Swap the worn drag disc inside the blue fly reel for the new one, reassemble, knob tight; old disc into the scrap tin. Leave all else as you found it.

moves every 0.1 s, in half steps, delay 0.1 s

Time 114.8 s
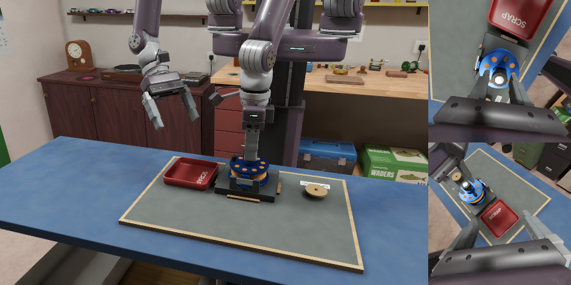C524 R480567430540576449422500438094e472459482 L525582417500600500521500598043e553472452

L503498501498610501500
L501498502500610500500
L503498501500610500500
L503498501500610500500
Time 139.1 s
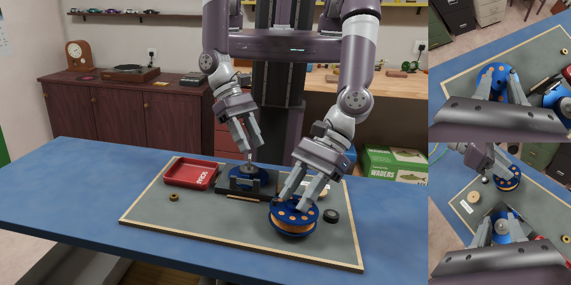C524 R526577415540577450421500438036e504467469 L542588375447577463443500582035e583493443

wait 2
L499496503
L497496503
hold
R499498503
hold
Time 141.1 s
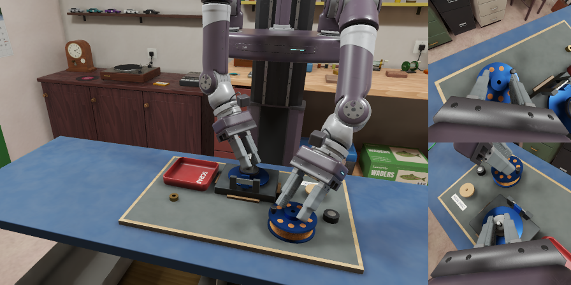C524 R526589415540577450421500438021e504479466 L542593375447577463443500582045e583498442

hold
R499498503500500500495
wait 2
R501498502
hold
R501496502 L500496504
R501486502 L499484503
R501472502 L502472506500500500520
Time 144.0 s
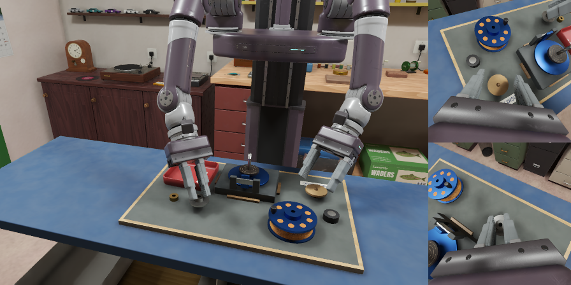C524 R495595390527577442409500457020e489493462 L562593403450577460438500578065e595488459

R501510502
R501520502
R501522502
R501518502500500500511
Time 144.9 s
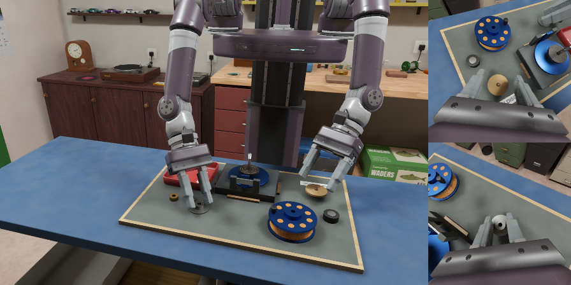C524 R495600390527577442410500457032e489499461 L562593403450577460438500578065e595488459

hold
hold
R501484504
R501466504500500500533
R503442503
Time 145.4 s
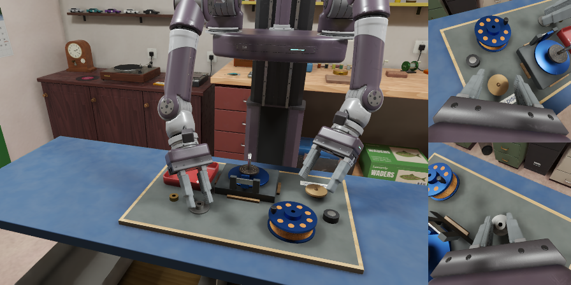C524 R495598390527577442410500457031e489495462 L562594403450577460438500578065e595488459

R507426506
R522418518500496500500
R538422533500492500500
R558440547500488500500
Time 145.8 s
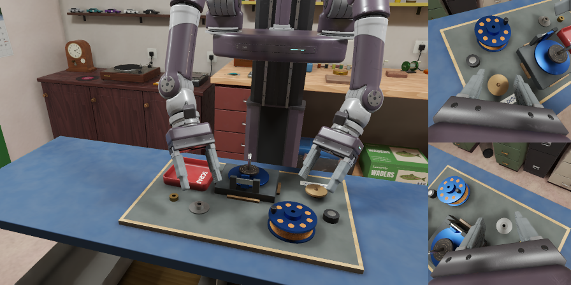C524 R497585392528577442410500457065e491483463 L562594403450577460438500578065e595488459

R572460556500484500500
R580474564502482499500
R580482566501482497500
R574490562501482497500
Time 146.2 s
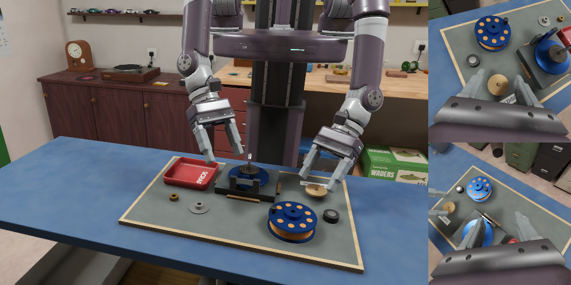C524 R511576403533577445415499448065e497470467 L562594403450577460438500578065e595488459

R565500555500484500500
R547508540500490500500
R529510526501494497500
R513506512
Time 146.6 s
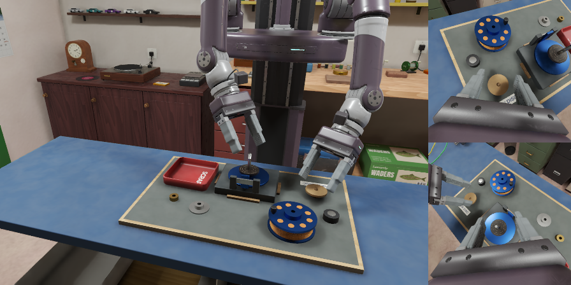C524 R524576413538577449420499440065e504467470 L562594403450577460438500578065e595488459

R504502505500498500500
hold
hold
hold
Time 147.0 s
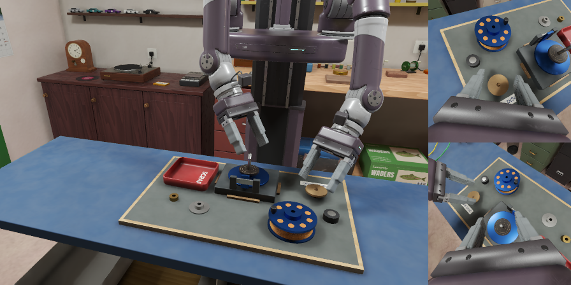C524 R526577415539577450421500438065e505468470 L562594403450577460438500578065e595488459

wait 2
R499512503 L500508504
R501528502 L501520508
R501540502e499520492 L503524507e498520490
R501548504 L501522504
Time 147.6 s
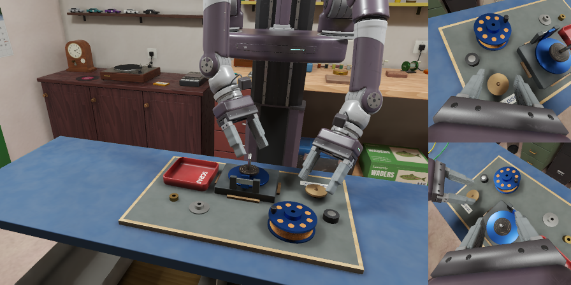C524 R526581415539577450421500438065e505473468 L563597404450577460438500578065e595491458

R501544504 L501514502
R499534503
R499524503
R500520504
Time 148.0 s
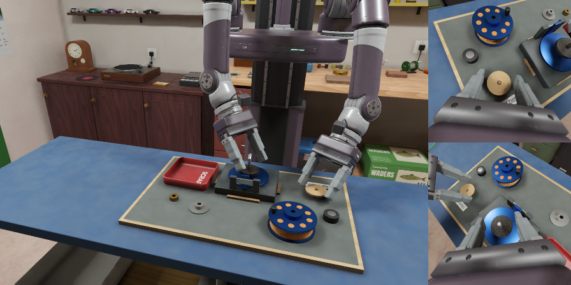C524 R526589414539577450421500438065e505479466 L563599404450577460438500578065e595493457

L499498503500498500500
R499502503
hold
R501500502500500500478 L501498502500500500478
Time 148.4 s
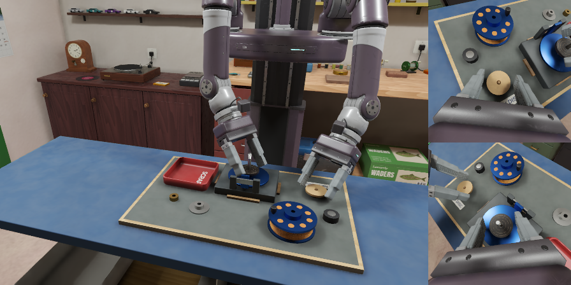C524 R526592415539577450421500438065e505482466 L563599404450577460437500578065e595493457

R501498502
hold
hold
R501498504500500500492
L499498503500500500492
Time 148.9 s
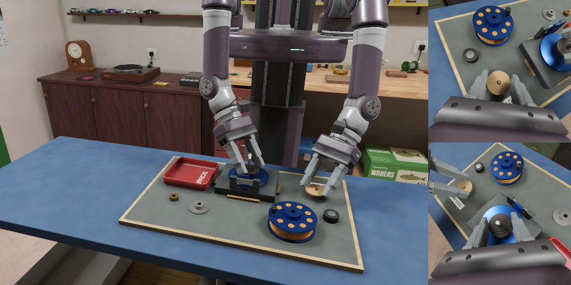C524 R526592415539577450421500438049e505482466 L563599404450577460437500578049e595493457

hold
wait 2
R501484502 L501488502
R501470502 L501476502
R501460504 L497466503498502501500
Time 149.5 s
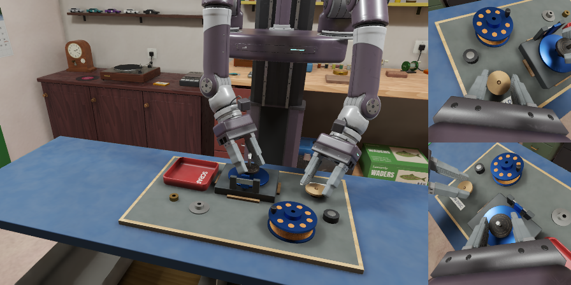C524 R526589415539577450421500438049e505479467 L563597404450577460437500578049e595491458

R501458504 L488460507498504501500
R501456502 L466456511500508500500
R499456503 L445454518500514500500
R489458506499502498500 L432452523500518500500
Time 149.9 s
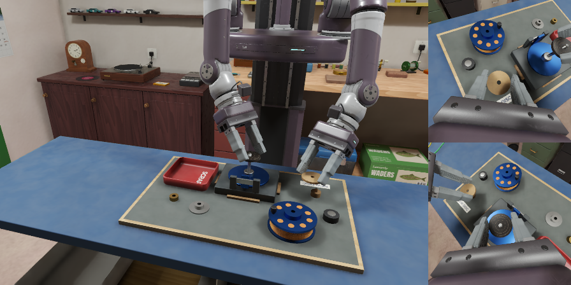C524 R526580415539577450421500438049e505471469 L556588406448576462441500581049e592483460

R473462508499506498500 L426452524500520500500
R443480513500514500500 L423452522500520500500
R414504522500520500500 L424454524501520502500
R400528525500524500500 L422458525501520502500
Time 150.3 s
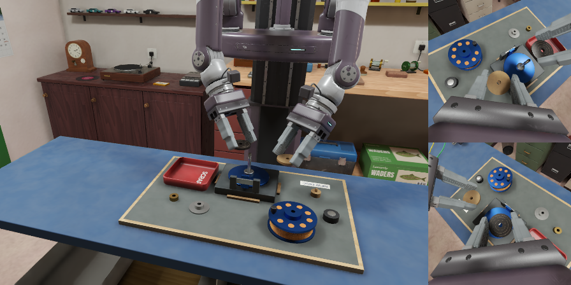C524 R517575417536577447417500444049e501466471 L542580410444577469452501588049e586477461

R403546526500526500500 L420468526500520500500
R408554524501524502500 L426484524500520500500
R419552522501522502500 L437502521501518502500
R442542515501516502500 L463512514
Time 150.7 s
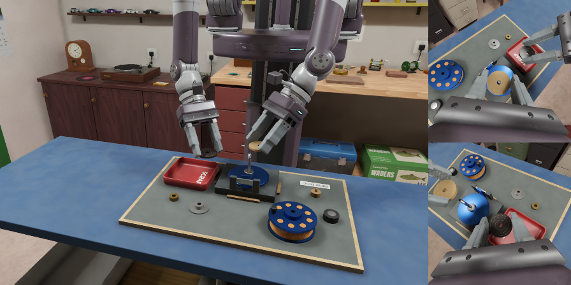C524 R495587422526577441408501461049e486476474 L524575415440577478466500594049e576473462

R467532510499510503500 L486516507
R487516505 L500512504
hold
R503498501 L503498501
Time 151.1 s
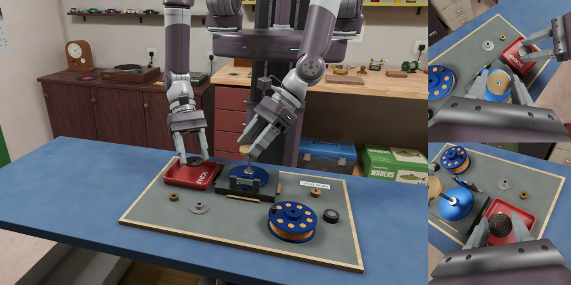C524 R490591423522577440406500465049e483480474 L522578416439576479467500595049e575476462

hold
hold
L501498502
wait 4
L502498499
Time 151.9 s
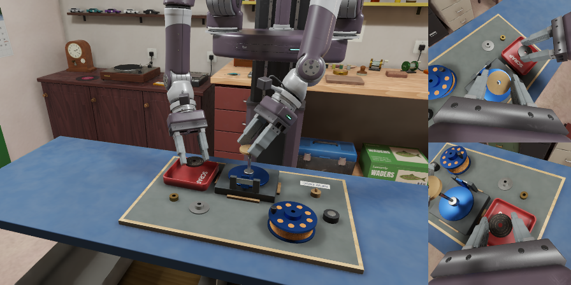C524 R490591423522577440406500465049e483480474 L522578416439576479467500595049e575476462

R502498499
hold
hold
hold
R501500502 L503502503
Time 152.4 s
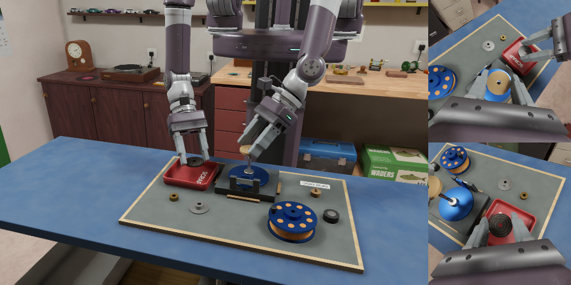C524 R490591423522577440406500465049e484480474 L522578416439576479467500595049e575476462

R500504500 L503506503
R500506500 L501506502
R500508500 L500504500
R500508500
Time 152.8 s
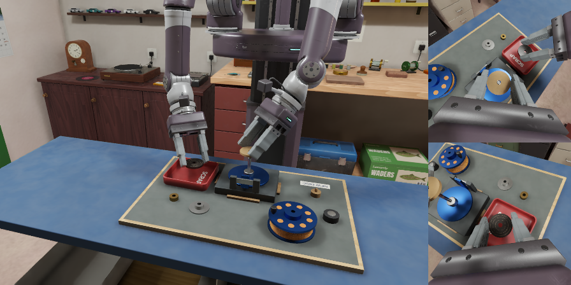C524 R490592423523577440406500465049e483481474 L522579416439576479467500595049e575477461

R497508499 L503500503
R497508499 L502500506
R500508500 L499500503
R500508500
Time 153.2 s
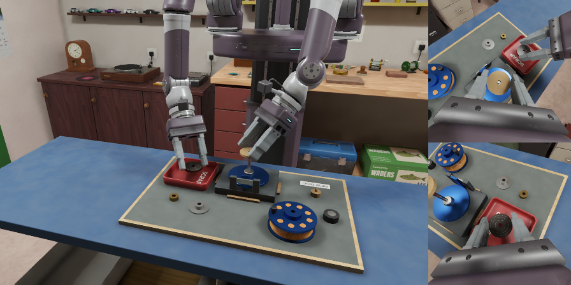C524 R489595422523577440406500465049e483483473 L522580416439576479467500595049e575477461

R500508500 L502500499
R500508500 L504502500
R500508500 L503506503
R501508502 L501510504
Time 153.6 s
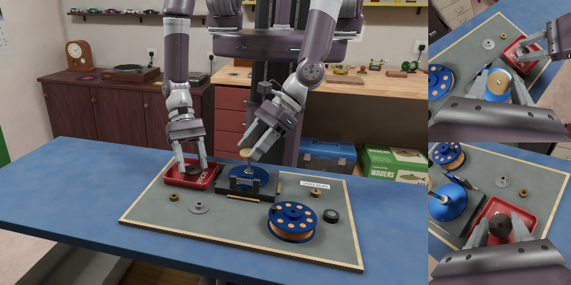C524 R489597422523577440406500465049e483486473 L522581416439576479467500595049e575478461

R501508502 L501510504
R503508501 L501508502
R503508501 L501506502
R501508502 L501506502
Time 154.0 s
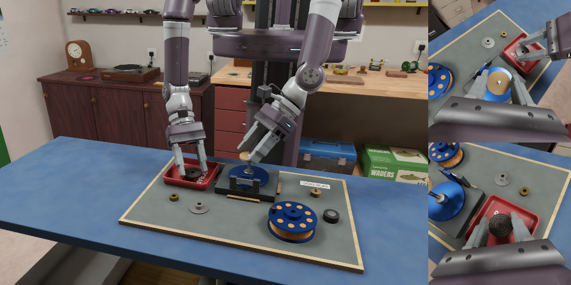C524 R489599422523577440406500465049e483488473 L522583416439576479467500595049e575480461

L501508502
L503508501
L503508503
L501510504
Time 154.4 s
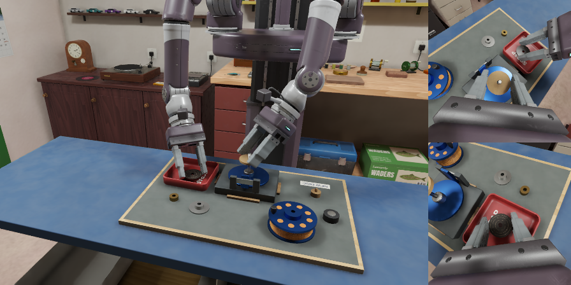C524 R489600422522577440406500465049e482489473 L522585416439576479467500595049e574481460

L501510502
L501508502
L503508501
L503510501
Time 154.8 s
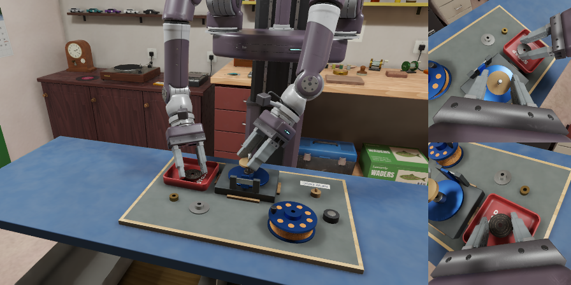C524 R489600422522577440406500465049e482489473 L522587416439576479467500595049e574484460

L501508502
L501508502
L501510504
L503508501
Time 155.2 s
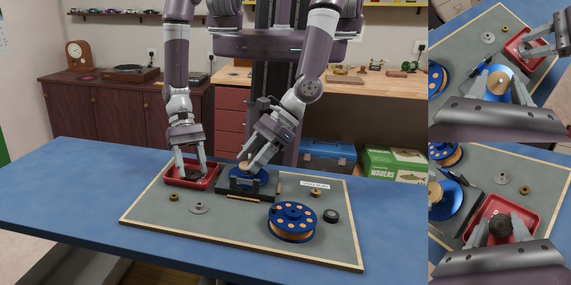C524 R489600422522577440406500465049e482489473 L522589416439576479467500595049e574486460

L503508501
L501508502
L501506502
L501504502
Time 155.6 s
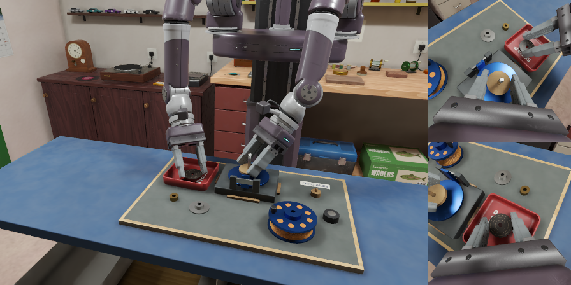C524 R489600422522577440406500465049e482489473 L522592416439576479467500595049e574488459

hold
hold
hold
R503498501500502500510 L503500503500500500510
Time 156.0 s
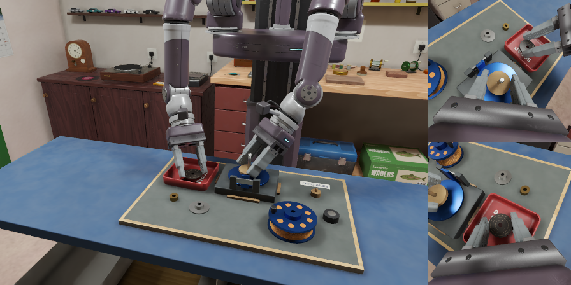C524 R489600422522577440406500465049e482489473 L522592416439576479467500595049e574488459

R503496501500502500506 L503496503
R503484501500500500500 L501482502
R503470501500498500482 L501464502
R504450492 L501438502
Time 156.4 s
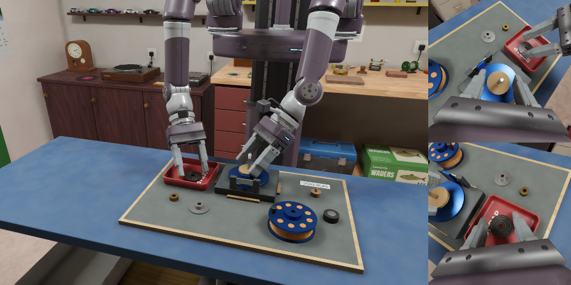C524 R489598421522577440406500465041e483488473 L522589416439576479467500595059e574487460

R504442477 L504420494500500500489
R510458447500496500500 L518432463500494500500
R517482419500494500500 L533458430500486500500
R520498405500492500500 L543488409502482499500
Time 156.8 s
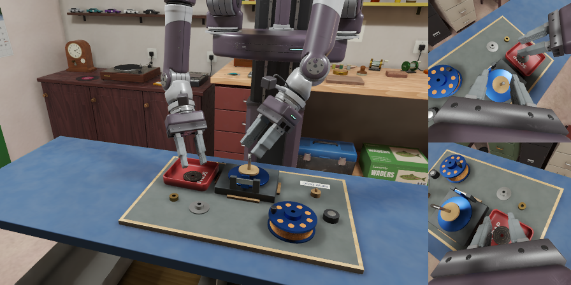C524 R491589413524576440407500463037e485480472 L525576411440576477464500593048e576475460

R518502406500492500500 L544510402500482500500
R516512417500494500500 L546522406500480500500
R513520433500496500500 L545526410498480501500
R509524460498498501500 L543528415497480499500
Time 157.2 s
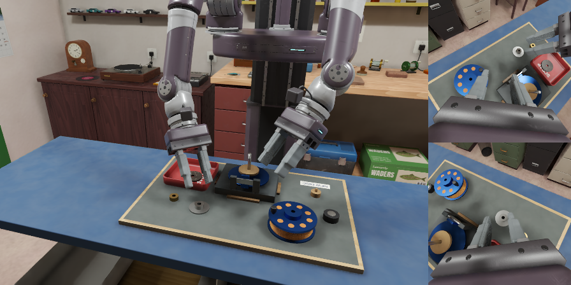C524 R494591394527577442409501459037e489486464 L534578390443577470452499588048e580479450

R504524483 L538532424497484499500
R501514497 L525528448498488501500
R501506502 L515524471
L507512489
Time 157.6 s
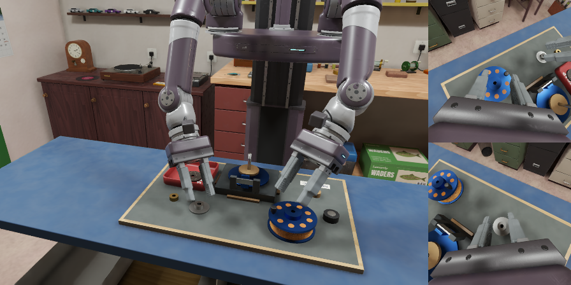C524 R495595390527577442409500458037e490493462 L541585376447576464443499582048e583488442

hold
hold
hold
hold
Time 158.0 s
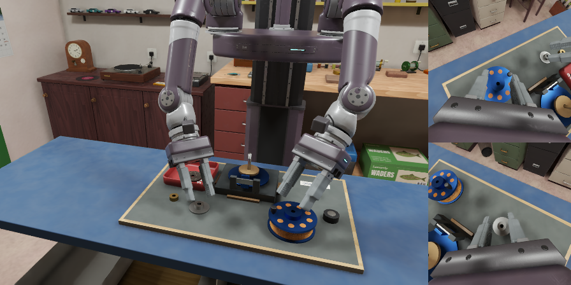C524 R495595390527577442409500458037e490494462 L541586375447576463443500582048e583490442

hold
hold
hold
L500498504
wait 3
R501508502
R500518504
R500520504
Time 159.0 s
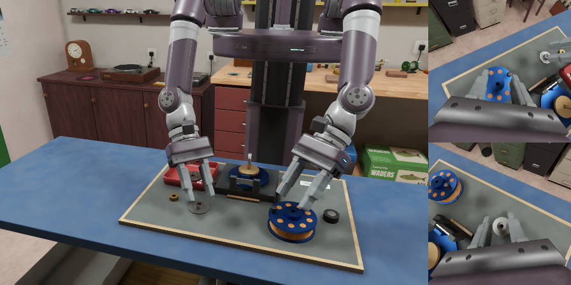C524 R495596390527577442409500458037e490495462 L541586375447576463443500582048e583490442

R501518502
R501510502
hold
hold
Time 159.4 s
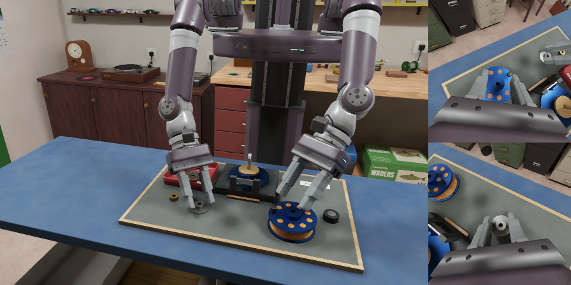C524 R495600390527577442409500458037e490499462 L541586375447576463443500582048e583490442

R501498504500500500479
hold
hold
hold
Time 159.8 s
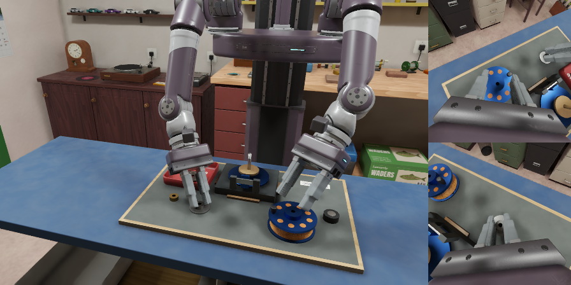C524 R495600390527577442409500458021e490499462 L541586375447576463443500582048e583490442

hold
R501498502500500500495
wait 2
R501486502
R501468504
R511446511500498500500
R522432519500496500500
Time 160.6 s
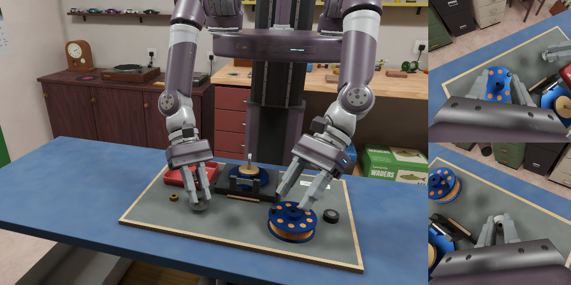C524 R495596390527577442409500458021e490496462 L541586375447576463443500582048e583491442

R533422526500492500500
R543422535500490500500
R555436545502488499500
R567450554502484499500
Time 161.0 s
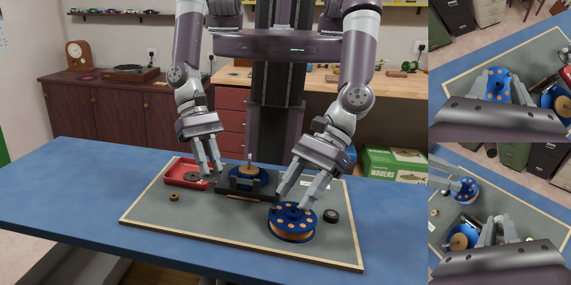C524 R504579397530577443412499452021e494475466 L541586375447576463443500582048e583491442

R576464559499482498500e532450511 Le500502500
R576474561499482498500
R571484559502484499500
R563496553502486499500
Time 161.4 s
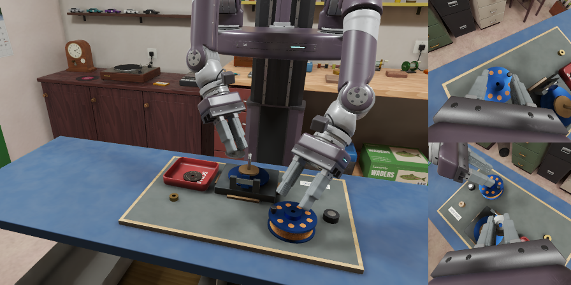C524 R518574408536577447418499443021e500467468 L541586375447576463443500582048e583490442

R544506537500490500500
R525514521499494498500
R510508509
R502502506
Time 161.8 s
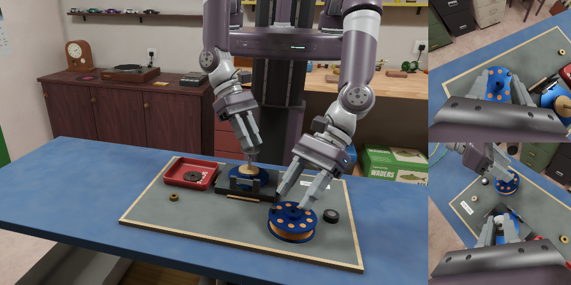C524 R526575414540577449421500438021e505467469 L541586375447576463443500582048e583491442

hold
hold
hold
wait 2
L499498503500504500500
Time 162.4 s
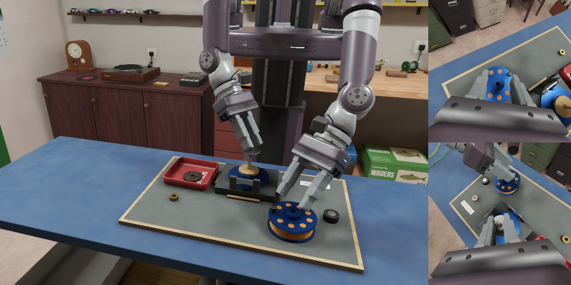C524 R526576415540577449421500438021e505467469 L541586375447576463443500582048e583491442

L499498503500510500500
L500498504500518500500
L500496504500526500500
L498496505500530500500
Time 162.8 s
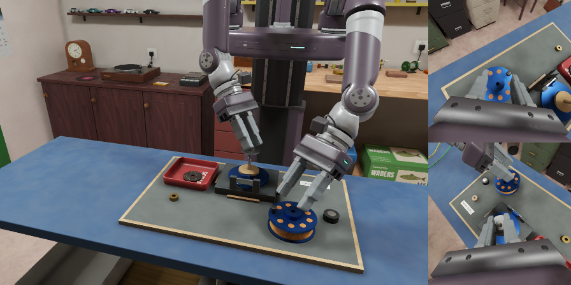C524 R526576415540577449421500438021e505467469 L541586376444576469451500587048e584491440

L500498504500528500500
L500498504500520500500
L500498506500514500500
hold
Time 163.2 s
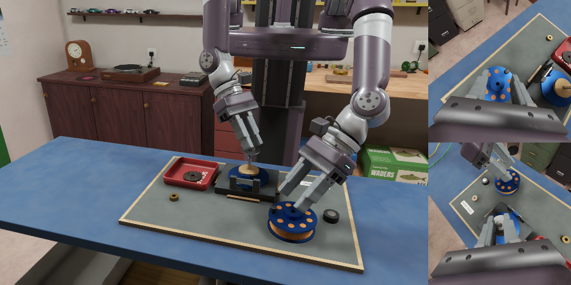C524 R526576414540577450421500438021e505467469 L541586376439577479468500595048e586494437

hold
hold
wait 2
R499500503 L501500502
R499506503 L501504502
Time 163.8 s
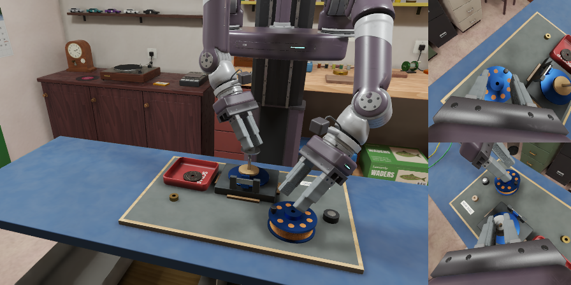C524 R526576415540577449421500438021e505467469 L541586376439577481470500595048e586494437

R499508503 L499508503
R501504502 L499508503
R501500502 L501510502
R501500504 L501510502
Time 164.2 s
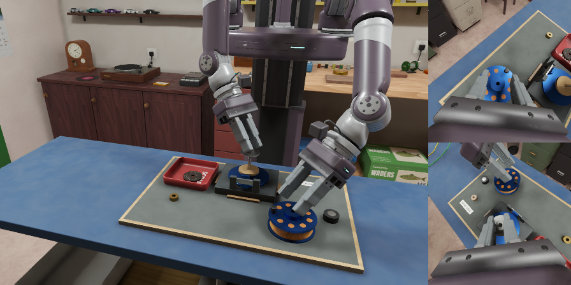C524 R526577414540577449421500438021e505468469 L541588376439577481470500595048e586496437

R500500504 L501508502
L499508503
L499508503
R500500500 L500508504
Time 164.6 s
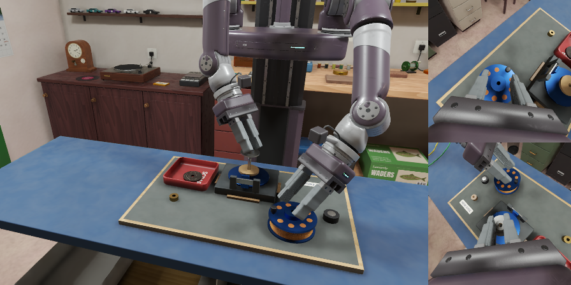C524 R526577415540577449421500438021e505468469 L541591376439577481470500595048e586499437

R500502500 L501508504
R501506502 L501508502
R500508504 L501506502
R500510504
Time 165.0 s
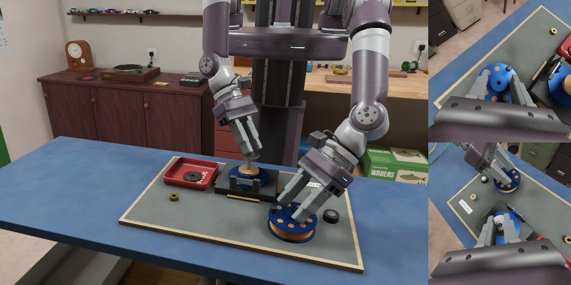C524 R526579414540577450421500438021e505469469 L541593376439577481470500595048e586501437

R499508503
R500506504
R501506504
R501508502
